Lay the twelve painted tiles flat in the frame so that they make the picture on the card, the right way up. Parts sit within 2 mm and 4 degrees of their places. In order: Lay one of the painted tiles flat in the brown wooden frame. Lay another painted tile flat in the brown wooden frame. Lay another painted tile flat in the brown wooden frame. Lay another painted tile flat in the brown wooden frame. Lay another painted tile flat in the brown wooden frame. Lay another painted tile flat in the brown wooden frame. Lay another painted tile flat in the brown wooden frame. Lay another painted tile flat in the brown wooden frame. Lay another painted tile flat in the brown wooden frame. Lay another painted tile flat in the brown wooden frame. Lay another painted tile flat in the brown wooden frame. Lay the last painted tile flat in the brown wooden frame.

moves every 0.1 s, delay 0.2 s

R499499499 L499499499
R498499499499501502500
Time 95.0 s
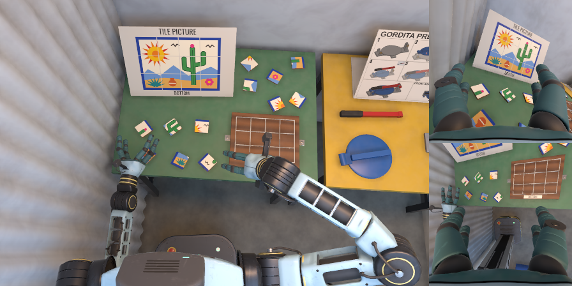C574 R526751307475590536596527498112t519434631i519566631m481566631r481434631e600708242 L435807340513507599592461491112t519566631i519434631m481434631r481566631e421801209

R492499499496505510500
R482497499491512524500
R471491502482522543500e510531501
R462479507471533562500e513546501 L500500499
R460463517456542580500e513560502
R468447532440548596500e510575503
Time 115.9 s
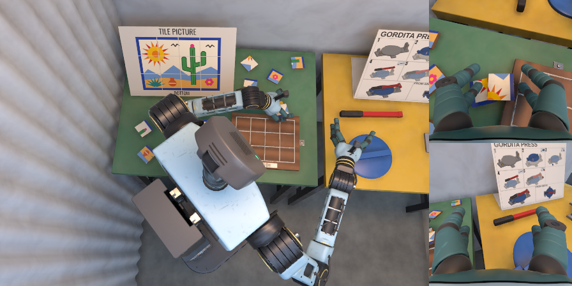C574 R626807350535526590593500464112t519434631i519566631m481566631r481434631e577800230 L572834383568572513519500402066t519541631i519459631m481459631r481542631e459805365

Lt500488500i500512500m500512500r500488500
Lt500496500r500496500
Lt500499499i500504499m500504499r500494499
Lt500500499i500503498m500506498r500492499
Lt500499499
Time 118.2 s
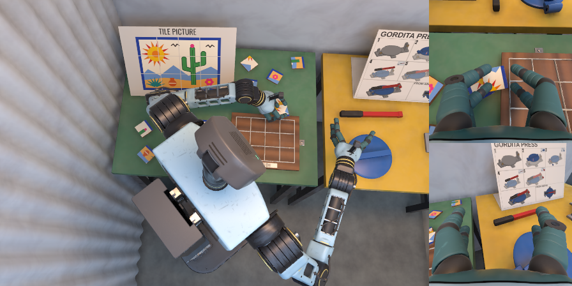C574 R625807350535526590593500464112t519434631i519566631m481566631r481434631e577800230 L565828376569571490485501401027t519523630i519479629m481478630r481525630e451798375

L466490476498543498500t500496499i500507499m500507499r500493499
L466492476498543498500t500500501i500499500m500500501r500499500
L466494476498543499500t500501501i500498501m500498501
L466497476498543499500
L466499477498543499500t500501500
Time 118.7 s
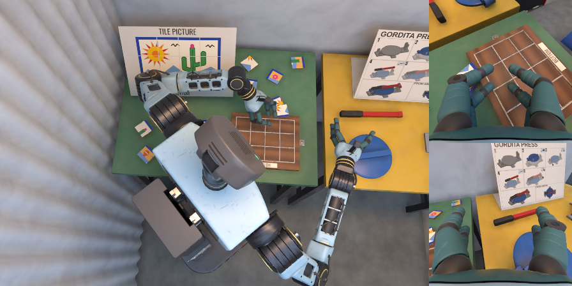C574 R625807350535526590593500464112t519434631i519566631m481566631r481434631e577800230 L552824366554570453434501424026t519522631i519480630m481480631r481522630e445788385

L466501477497543499500
L467503477497543499500
L468506478498541500500
L471509479498538500500
L476513483499531500500
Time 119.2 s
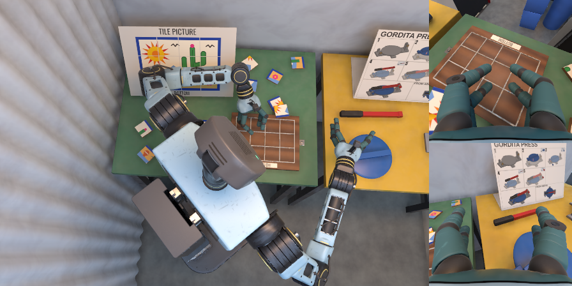C574 R625807350535526590593500464112t519434631i519566631m481566631r481434631e577800230 L538825357522568430404501471029t519523631i519478631m481477631r481523631e450787388

L481516487499524501500
L488514492499515501500
L493510495
hold
hold
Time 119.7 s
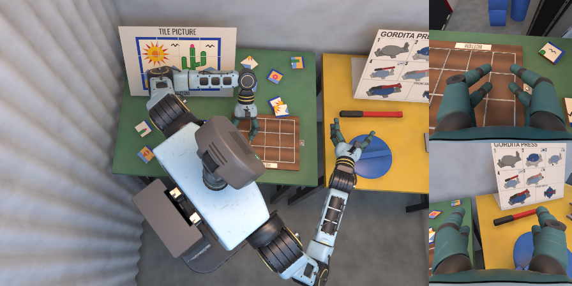C574 R626807350535526590593500464112t519434631i519566631m481566631r481434631e577800230 L531830352500567425400500500029t519523631i519478631m481477631r481523631e455789388

hold
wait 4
L499497500t500512500i500488500m500488500r500512500
L501493501500498500500t500519500i500481500m500481500r500519500
L506486504501491500500i500482500
L513481508501483500500
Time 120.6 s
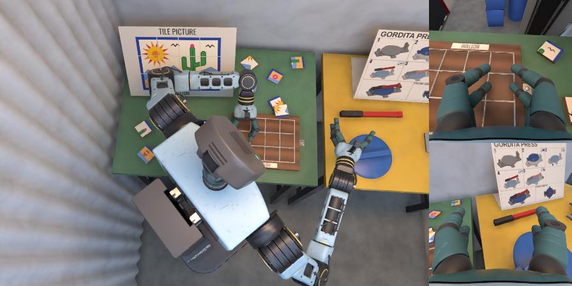C574 R626807350535526590593500464112t519434631i519566631m481566631r481434631e577800230 L531830352499566425400500502045t519532632i519470631m481470631r481530631e455790387

L520480513501474500500r500505500
L525481517501466500500
L529484520501462500500
L530487521501459500500
L531491522501459500500
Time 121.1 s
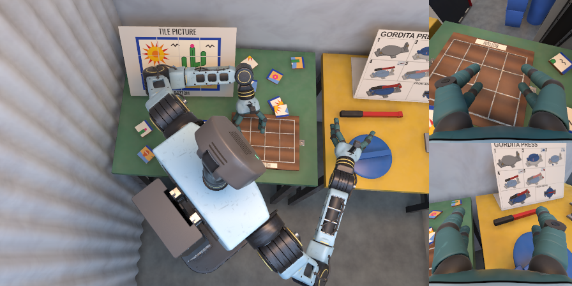C574 R625807350535526590593500464112t519434631i519566631m481566631r481434631e577800230 L539824358523568430405499468067t519542631i519459631m481459631r481541631e450787388

L532493522502458500500e487502493
L532495522502458500500
L532497522502458500500
L532499522501458500500
L532501522501458500500
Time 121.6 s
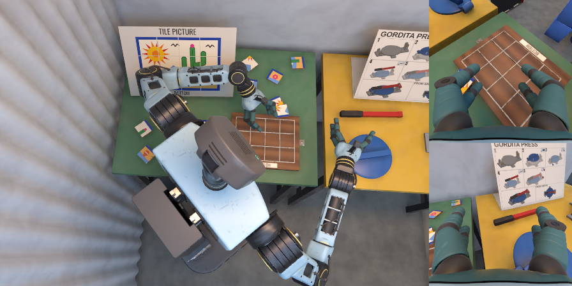C574 R625807350535526590593500464112t519434631i519566631m481566631r481434631e577800230 L552821367554570454436499423067t519542631i519459631m481459631r481541631e446787386

L532503522501458500500
L531505522501458500500
L530508521501460500500
L527511519501463501500
L522515515501469501500
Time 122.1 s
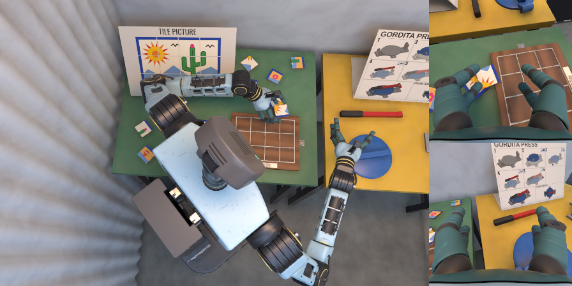C574 R625807350535526590593500464112t519434631i519566631m481566631r481434631e577800230 L565823377569571489485499401067t519542631i519459631m481459631r481541631e451795379

L516517511501476501500
L510515507501485500500
L504512503
L501507501
hold
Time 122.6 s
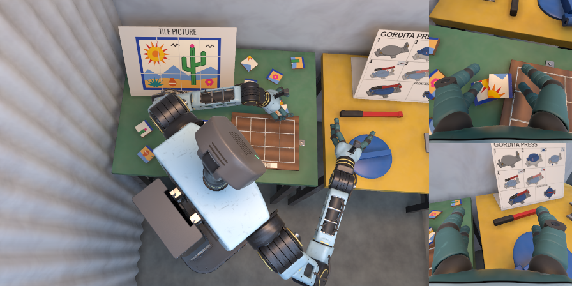C574 R626807350535526590593500464112t519434631i519566631m481566631r481434631e577800230 L571829382569572510515500401067t519542631i519459631m481459631r481541631e458803371

hold
hold
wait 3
L500507499500501500500
L501515499500503500500
L501518499
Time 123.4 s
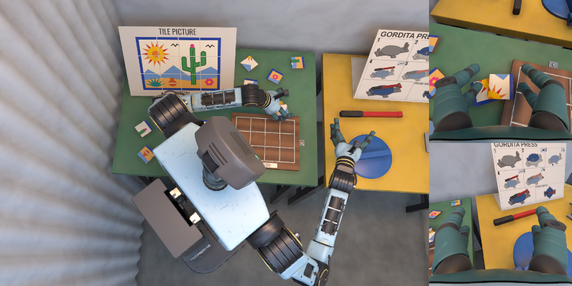C574 R626807350535526590593500464112t519434631i519566631m481566631r481434631e577800230 L571830382569572511516500401067t519542631i519459631m481459631r481541631e458803370

L501515500t500494500i500506500m500506500r500494500
Lt500488500i500512500m500512500r500488500
Lt500488500i500512500m500512500r500488500
L500503500t500488500i500512500m500512500r500501500
Lt500498500i500502500m500502500r500498500
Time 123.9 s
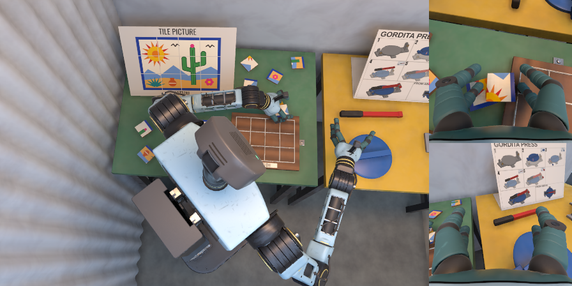C574 R625807350535526590593500464112t519434631i519566631m481566631r481434631e577800230 L572835382569572509514499401053t519534631i519465631m481465631r481539631e458803370

Lt500498499i500504499m500506499r500492499
Lt500499499i500504499m500506499r500490500
L500502500t500495498i500507498m500509498r500487499
Lt500496500i500506499
Lt500497500m500507499
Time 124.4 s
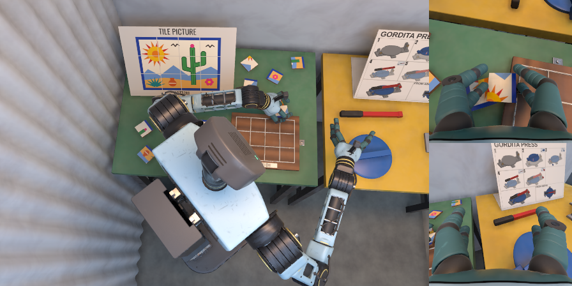C574 R625807350535526590593500464112t519434631i519566631m481566631r481434631e577800230 L572835382569572509513499401039t519528631i519472631m481471631r481538631e459803370

Lm500506499
hold
hold
Lt500497500i500503500m500507499r500486499
hold
